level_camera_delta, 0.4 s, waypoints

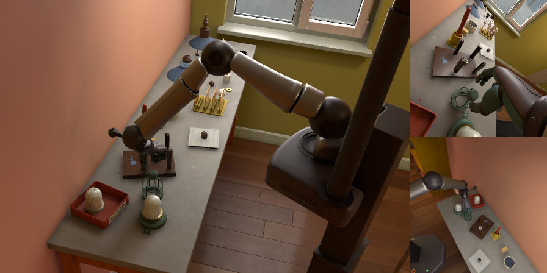R -126 984 1102, -1 100 0, 42 0 91, 52, tips 15 13 124, 24 80 125, 7 80 125, -10 40 66, -21 39 60. Base. Camera 1134, 4 61 79, 100 -7 0

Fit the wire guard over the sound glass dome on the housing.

R502503502500500499501t500501500i500500500m500501501r500500500l500500500 B500500500
